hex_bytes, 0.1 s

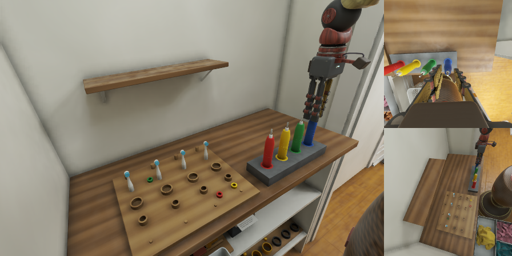R 390 274 565, 0 100 -1, 87 0 49, 33. Base. Camera 432, -3 47 88, 100 7 0

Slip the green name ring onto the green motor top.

805806748800800800BF0800800800
